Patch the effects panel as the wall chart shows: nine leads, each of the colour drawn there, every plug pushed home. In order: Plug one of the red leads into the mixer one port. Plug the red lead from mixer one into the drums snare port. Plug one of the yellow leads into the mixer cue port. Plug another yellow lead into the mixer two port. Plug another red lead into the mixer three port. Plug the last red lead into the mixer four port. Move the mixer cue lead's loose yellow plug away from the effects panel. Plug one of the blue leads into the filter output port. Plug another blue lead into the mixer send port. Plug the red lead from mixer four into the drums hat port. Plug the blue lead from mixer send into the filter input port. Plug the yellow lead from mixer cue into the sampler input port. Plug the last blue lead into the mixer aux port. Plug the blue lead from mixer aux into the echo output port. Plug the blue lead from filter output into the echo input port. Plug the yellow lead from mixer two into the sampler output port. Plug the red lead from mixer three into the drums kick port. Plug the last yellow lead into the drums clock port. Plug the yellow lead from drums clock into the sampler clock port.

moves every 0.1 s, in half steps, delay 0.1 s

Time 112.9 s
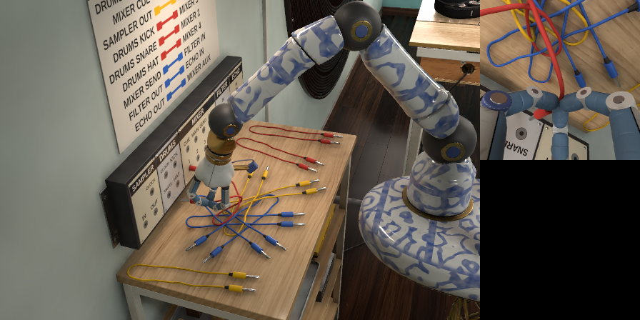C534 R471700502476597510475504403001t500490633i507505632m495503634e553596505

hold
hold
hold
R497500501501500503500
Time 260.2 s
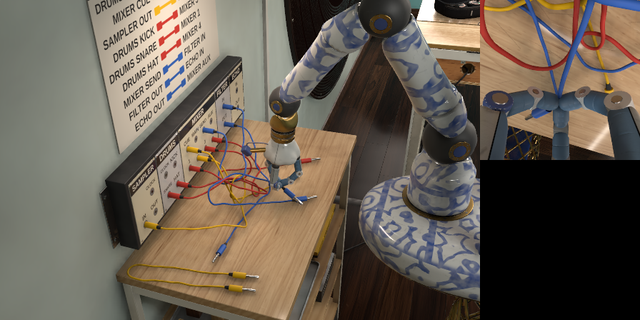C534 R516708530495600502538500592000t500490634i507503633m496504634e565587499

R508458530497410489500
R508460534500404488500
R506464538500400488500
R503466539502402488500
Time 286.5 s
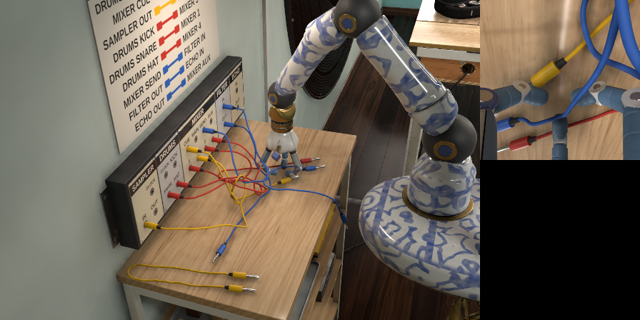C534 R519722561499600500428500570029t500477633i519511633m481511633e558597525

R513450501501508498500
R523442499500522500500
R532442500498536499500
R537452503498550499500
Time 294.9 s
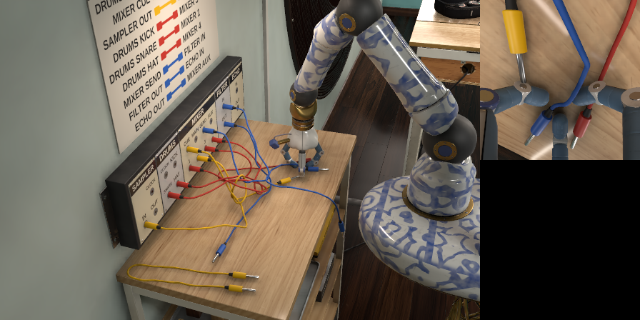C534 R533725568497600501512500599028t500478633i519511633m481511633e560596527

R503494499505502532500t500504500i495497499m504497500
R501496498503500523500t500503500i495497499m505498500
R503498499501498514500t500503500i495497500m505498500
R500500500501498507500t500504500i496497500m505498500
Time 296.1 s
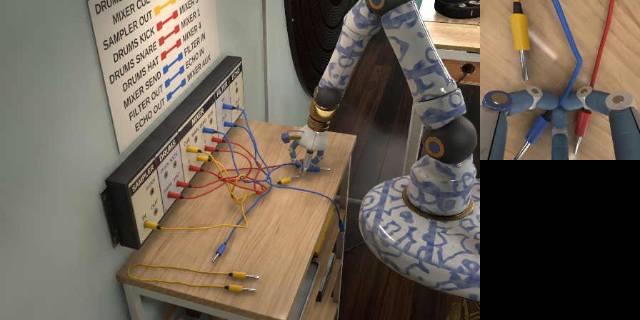C534 R533724568473596504513500599003t500489634i508505634m493504635e577592538

R498486499i494496496m506496495
R496474500
R495464502
R497464501i494496496
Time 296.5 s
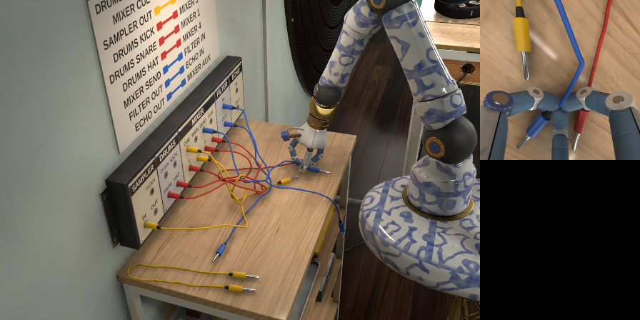C534 R533721568473596503513500599002t500491633i507505633m493504634e577590536

R497472501
R499486502500502500500m507496495
Ri493496496
R500500500500500500500t500505497
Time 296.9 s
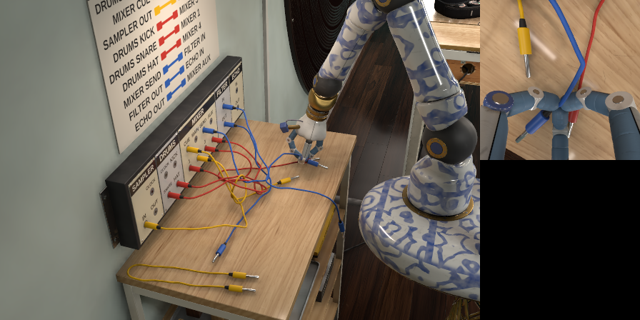C534 R532715568473596504513500599001t500491633i507505633m493504634e578587531

Ri493495495m507496494
Rm507495494
Rt500506497
hold
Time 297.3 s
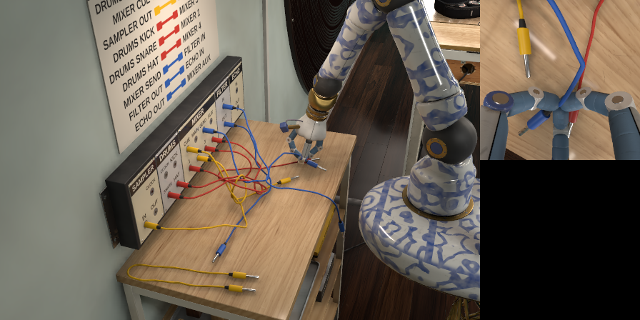C534 R532715568473596504513500599001t500491633i507504633m494505634e578587531

Ri493495495
Rt500506496
R497496501500498500500m508495493
R492494502500496500500i492495494
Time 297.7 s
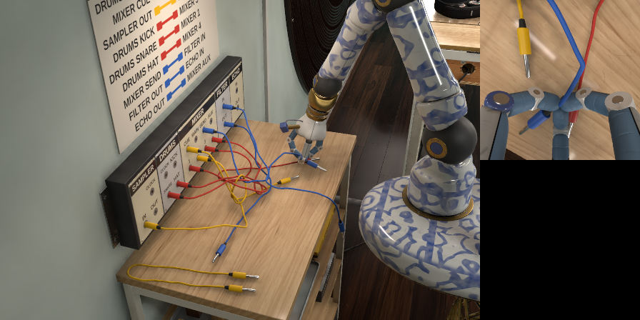C534 R532715568473596504513500599000t500491633i507505633m494505634e578587531

R482486504499484497500
R472478505500464496500m507494493
R464468507499442493500
R461462503500422491500t500507496i492494494m508494493
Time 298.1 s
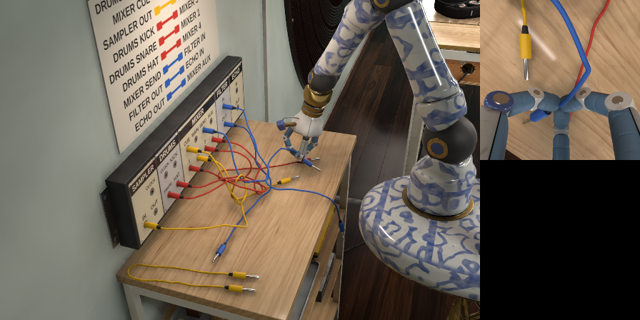C534 R529713569474597500500500600000t500491633i506505632m495505633e577588530

R461458501502408488500i491494494
R462458494504402489500t500508495i491494493m509493492
R464456491508400491500
R466454490509400492500
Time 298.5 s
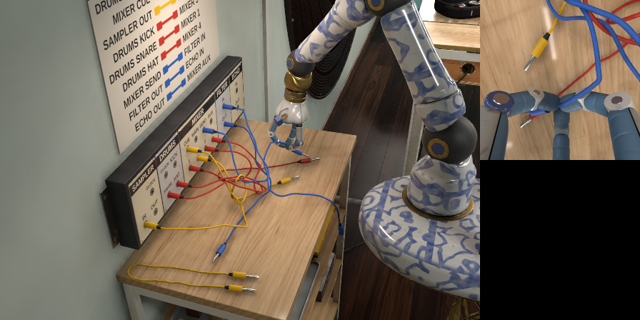C534 R521704568485598490442500581000t500492633i506504633m495505633e574589531

R468454487511400493500
R468456484513400494500
R466456483514398496500
R466456483513398498500
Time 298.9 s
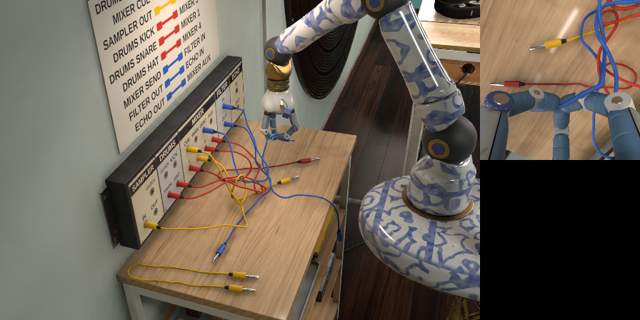C534 R515695566498600492403500522000t500492633i506505633m495505633e572589529

R463460484512400502500
R460464486511400504500
R456474493512400507500
R451488502511402509500
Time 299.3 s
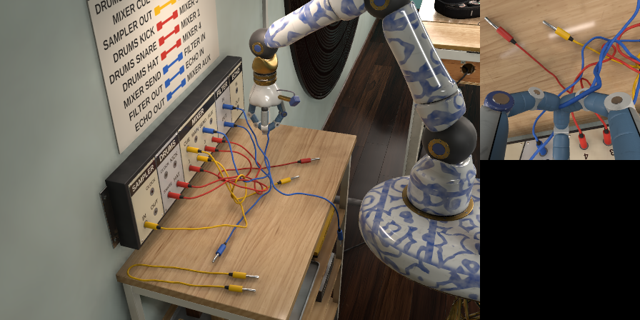C534 R508686563500600501413500451000t500492633i506505633m495505633e572588527

R451498509508410509500
R458504513507426508500
R471506511503448506500
R482504508502470505500
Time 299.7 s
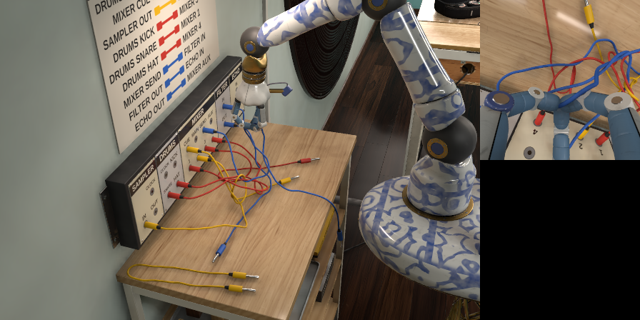C534 R498685564492600505459501409000t500492633i506505633m495505633e571591531

R489502503501486503500
hold
hold
hold
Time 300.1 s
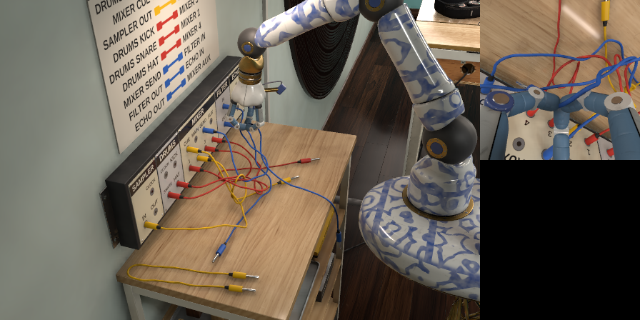C534 R495686565489599504473501404000t500492633i506505633m495505633e570592533

R502500501499500502500
hold
hold
hold
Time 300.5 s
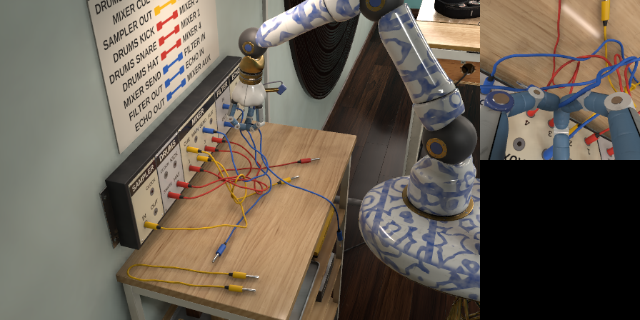C534 R495686565489599504472501404000t500492633i506505633m495505633e571592533

hold
hold
hold
hold
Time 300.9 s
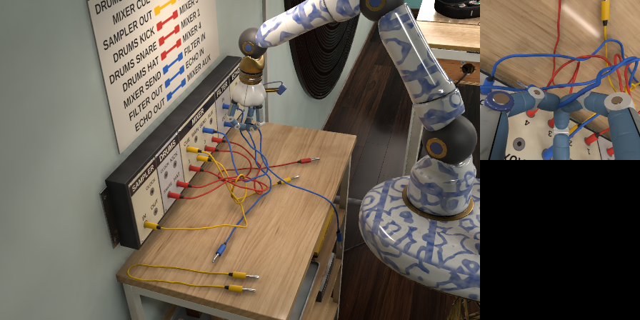C534 R495686565489599504472501404000t500492633i506505633m495505633e571592533

hold
hold
hold
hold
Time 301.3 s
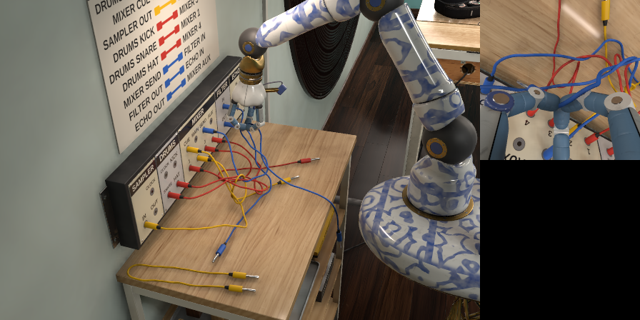C534 R495686565489599504472501404000t500492633i506505633m495505633e571592533

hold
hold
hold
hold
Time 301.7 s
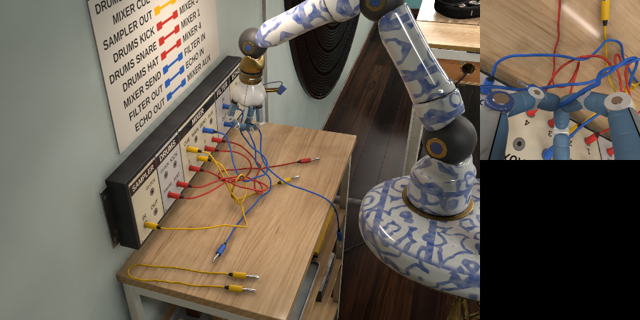C534 R495686565489599504472501404000t500492633i506505633m495505633e571592533

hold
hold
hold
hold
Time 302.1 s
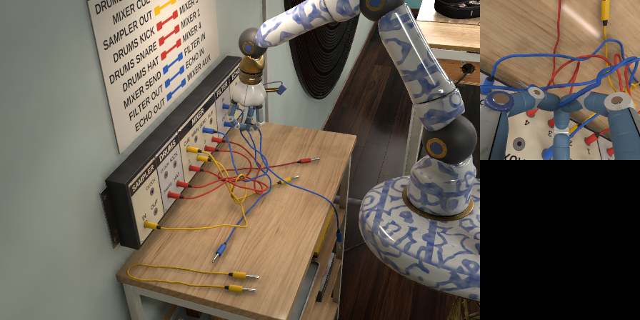C534 R495686565489599504472501404000t500492633i506505633m495505633e571592533

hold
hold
R500498500
R500496500
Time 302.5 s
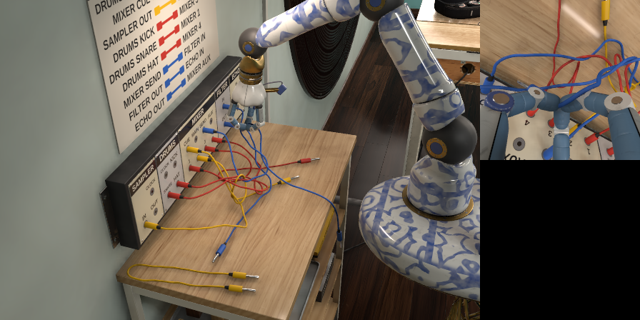C534 R495686565489599504472501404000t500492633i506505633m495505633e571592533

R501494498
R503494499
R505492498500498500500
R505490498502496501500
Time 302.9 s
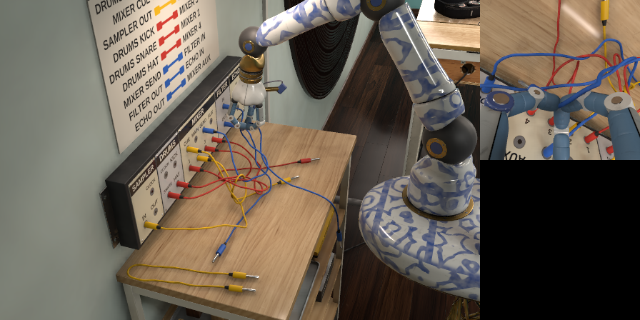C534 R495685565489599504472501404000t500492633i506505633m495505633e571591533

R504490498507492504500
R504490498510486506500
R504490498513480510500
R505490498515476511500
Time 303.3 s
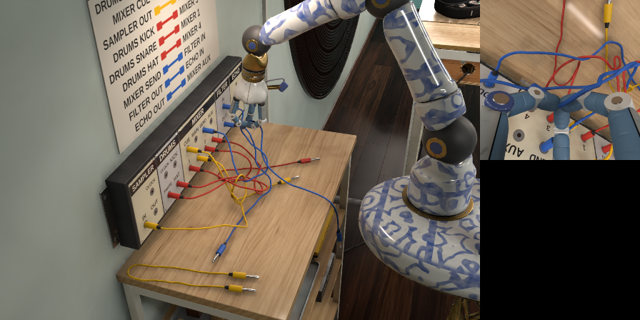C534 R496683564486599507478504403000t500492633i506505633m495505633e574589531

R507488499515474513500
R505488498514474515500
R504490500514474515500
R504490500513474514500
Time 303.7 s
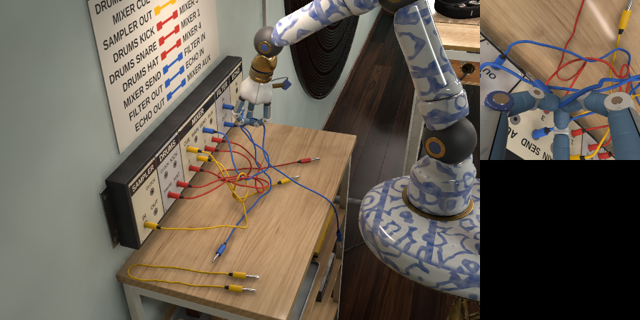C534 R497681564475596514495513401000t500492633i506505633m495505633e580585527

R502490501510476515500
R502492504508480514500
R501496503506484510500
R500498500503490506500
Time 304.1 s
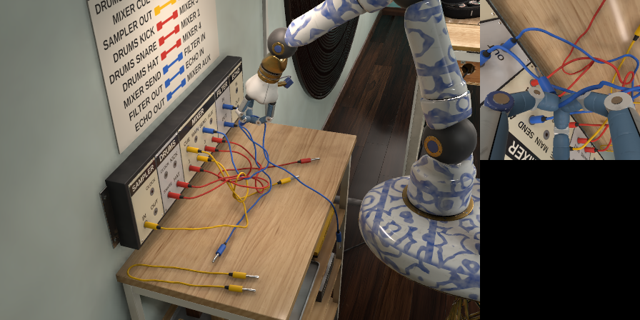C534 R497679565463591516510521403000t500492633i506505633m495505633e585583525

hold
hold
hold
hold
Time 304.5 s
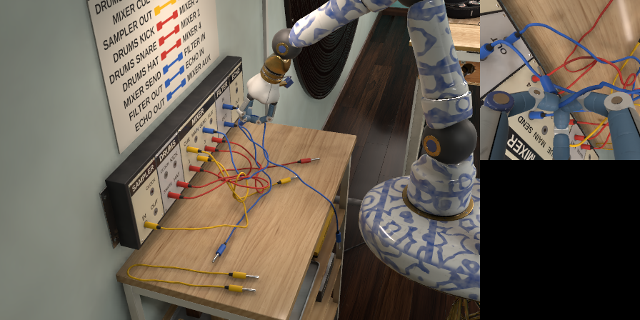C534 R497679565459590516513523404000t500492633i506505633m495505633e587582526

hold
hold
hold
R504500500
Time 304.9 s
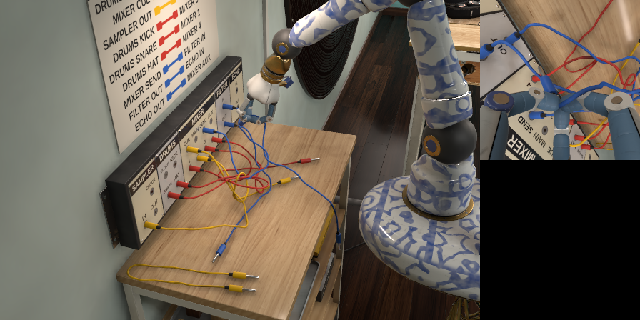C534 R497679565459590516513523404000t500492633i506505633m495505633e587582526

R508500498
R517500494500502500500
R524502491500506500500
R528502491498520496500
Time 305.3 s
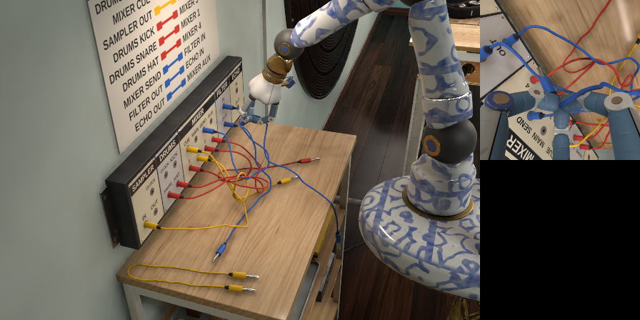C534 R499679564459590516513523404000t500492633i506505633m495505633e588582524

R530504492497538494500
R531506490494556490500
R530504492493568489500
R531506494490576490500
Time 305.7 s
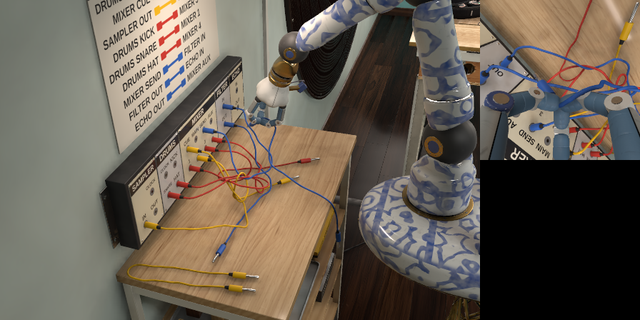C534 R505680563467592523489521403000t500492633i506505633m495505633e588580518

R529508498490580490500
R531508499489582491500
R530510501488582493500
R529512502487580495500
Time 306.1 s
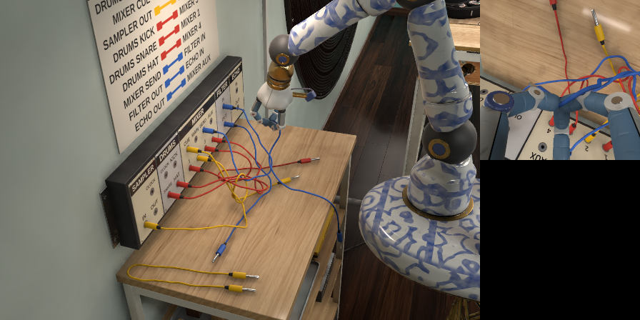C534 R512682562488595528440516422000t500492633i506505633m495505633e584581516

R528514504486580497500
R529514505486580501500
R529516505486580504500
R528518507488580505500
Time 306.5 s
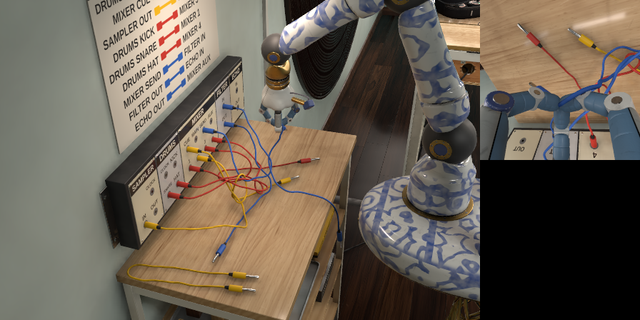C534 R519684563504598521407511466000t500492633i506505633m495505633e579583518

R527520506488580505500
R524522507489578507500
R524524507490578510500
R521526507491578511500
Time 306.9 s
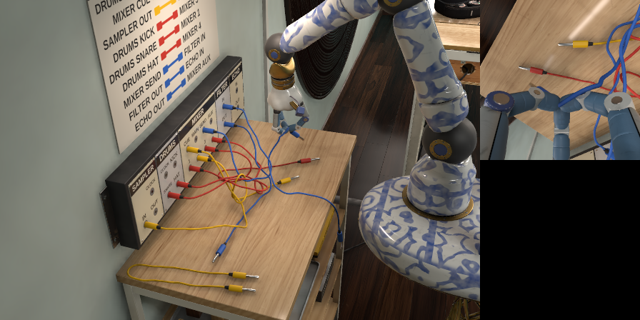C534 R524689564508599508403506522000t500492633i506505633m495505633e577584521

R517528507494576510500
R513530505497564510500
R512530502498548508500
R508528502499528506500
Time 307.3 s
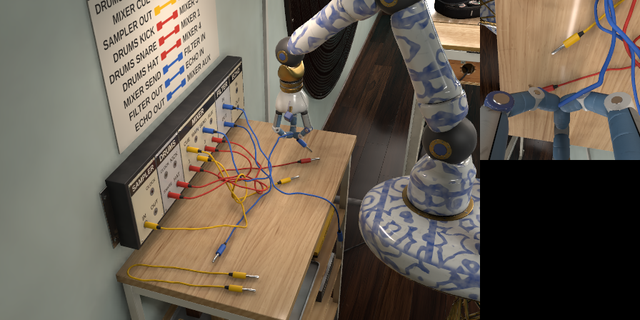C534 R527695565503600500427502568000t500492633i506505633m495505633e577585523

R503524502501514503500
R502516501
R501508498
hold
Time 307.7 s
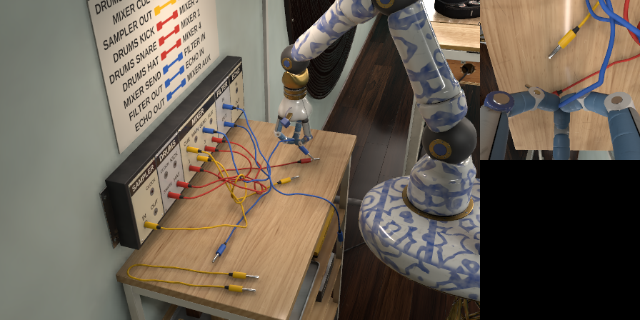C534 R528700565500600500437500578000t500492633i506505633m495505633e576586524

R500502500
hold
hold
hold
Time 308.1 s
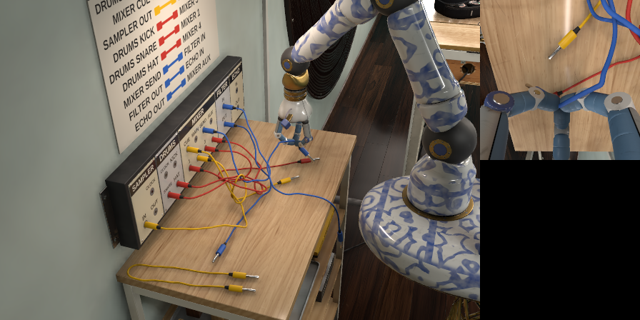C534 R528700565500600500437500578000t500492633i506505633m495505633e576586524

R500504500
R502512501498500499500
R502524501498500495500
R501532503499500493500
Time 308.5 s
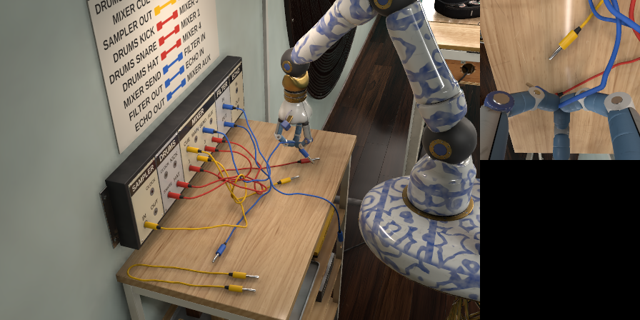C534 R529702565501600499437501578000t500492633i506505633m495505633e575586525

R502538501499498490500
R502540501497498489500
R502540501497498489500
R502540501499498490500
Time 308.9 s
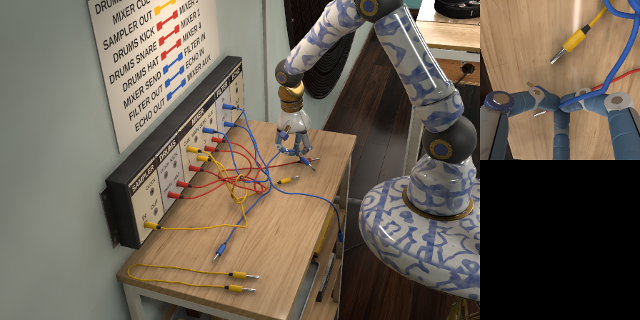C534 R529710565508600498437507577000t500492633i506505633m495505633e569591528

R502538501499498490500
R501536503500498488500
R501530503499498490500
R502522501498498492500
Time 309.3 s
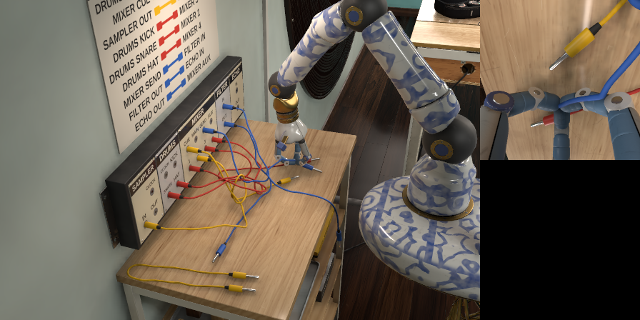C534 R529718566516599497436513576000t500492633i506505633m495505633e562596531

R503514499498498495500
R500508500500500496500
hold
R500502500
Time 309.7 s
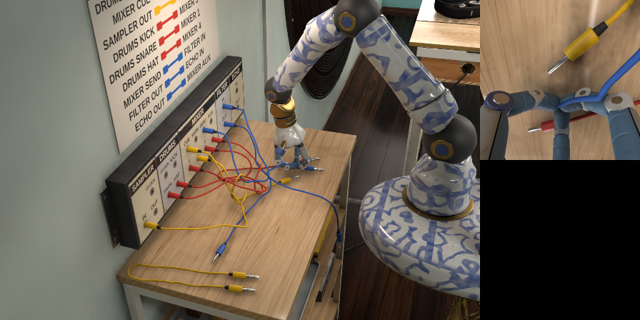C534 R530721566520598497436516576000t500492633i506505633m495505633e559599532

hold
hold
hold
hold
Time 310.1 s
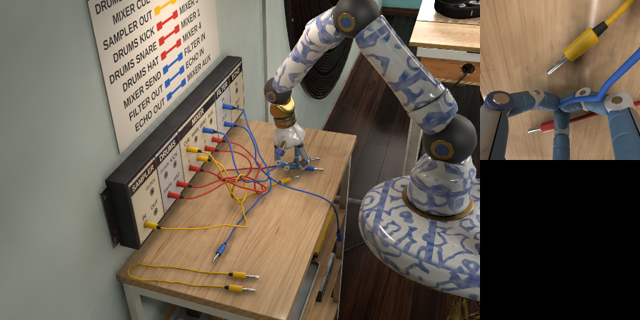C534 R530721566521598497437516576000t500492633i506505633m495505633e558600532

hold
R498500499t500506495i493494493m507494493
R497502501t500496498i502500497m497499497
R497504501t500485501i514507500m485506500
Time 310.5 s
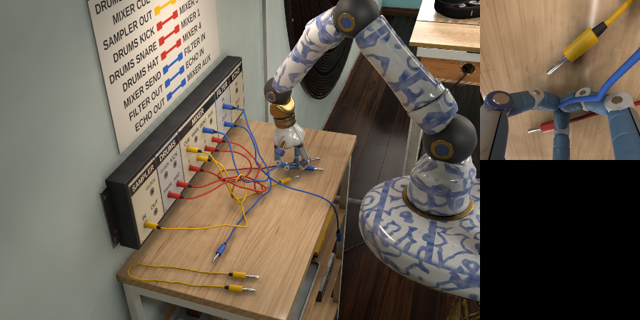C534 R530721566520598497437516576000t500491632i506504632m495505633e558600532

R497506501t500481501i518510501m481509500
Rt500483501i517509501m484509501
R496500500t500492500i509505501
R496496500i503502500
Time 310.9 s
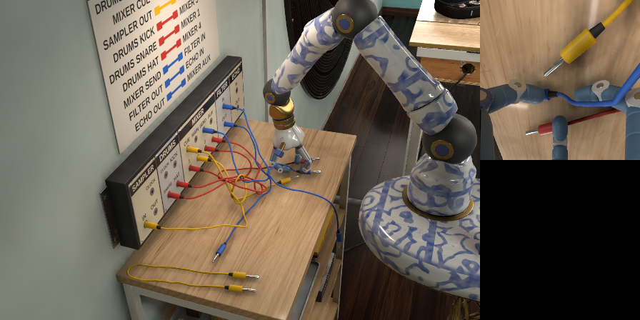C534 R529722566521598497437516576039t500471633i523514632m477513632e558601533

R497496501t500501499
R497492501
R497490501t500501500
R500488500
